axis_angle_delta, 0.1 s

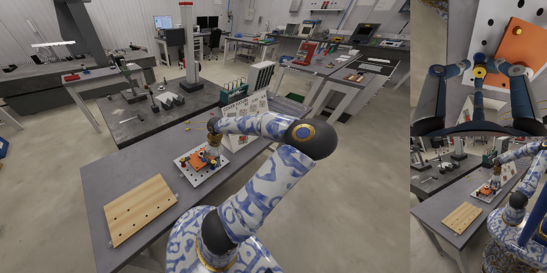R 329 -213 79, 0 -1 -100, 98 -22 0, 35, tips 0 -25 146, 22 13 147, -22 13 147. Base. Camera 5 100 685, 58 -45 -68, -62 -79 0

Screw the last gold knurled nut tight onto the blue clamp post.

position: 0.0 0.0 0.0; rotation: 0.01 0.01 1.00 28.0; gripper: 3.5; thumb: 0.0 0.0 0.0; index: 0.0 0.0 0.0; middle: 0.0 0.0 0.0
base: 0.0 0.0 0.0
